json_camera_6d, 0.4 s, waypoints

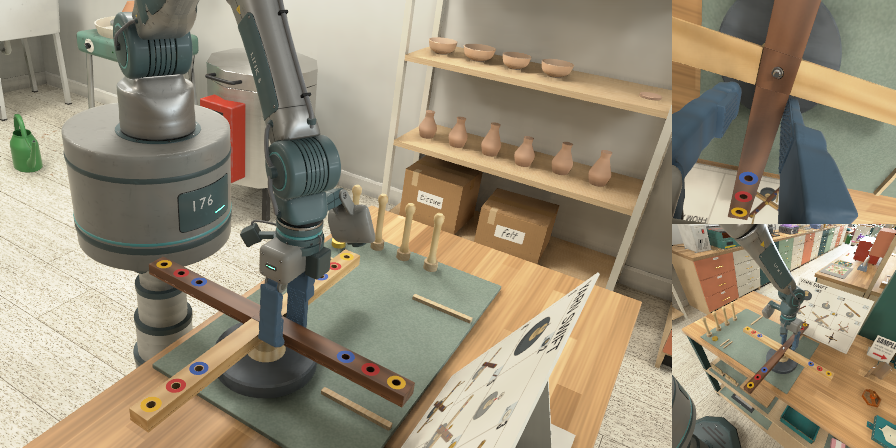R -62 143 882, -8 87 49, 55 -37 75, 44. Base. Camera 654, 8 -87 -48
{"arm": {"position": [-0.062, 0.143, 0.882], "rotation": [-0.831, -0.325, 0.452, 0.551, -0.368, 0.749], "gripper": 0.044}, "base": [0.000, 0.000, 0.000]}

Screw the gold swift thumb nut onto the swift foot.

{"arm": {"position": [-0.051, 0.084, 0.917], "rotation": [-0.959, -0.195, 0.204, 0.273, -0.464, 0.843], "gripper": 0.044}, "base": [0.000, 0.000, 0.000]}
